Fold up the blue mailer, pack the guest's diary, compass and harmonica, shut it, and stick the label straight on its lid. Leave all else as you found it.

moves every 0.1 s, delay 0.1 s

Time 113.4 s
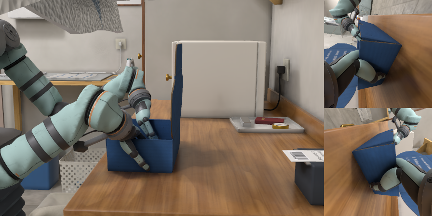C510 R491567471553585503514488598027t512520604i518559605m504560605e405563431 L496567522553584492507505600003t512475604i518460605m506458604e419560577

R501511501494500497500t501501500i500499500
L501507500
R501509499499500498500t502502500
Rm500501501
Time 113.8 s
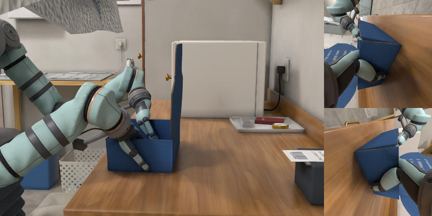C510 R491567471554584497514495599029t511519605i517560605m504560605e405562430 L496567522553584492507505600003t512475604i518460605m506458604e419560577

Rt501501500i500499500
Rm500501500
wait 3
R502507498499500498500t502510498i500493499m500497500
R502505497497500500500t503522493i500485496m500493498
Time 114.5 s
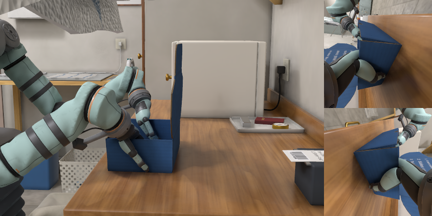C510 R491567471553585496515495599030t512519605i517561606m504561605e405562430 L496567522553584492507505600003t512475604i518460605m506458604e419560577

R502503496497500501500t504532487i500478492m500489496
R502501496497500501500t504531487i500476492
R501500497498500501500t504531487i500475491m500490497
R501499497t503530486m500490497
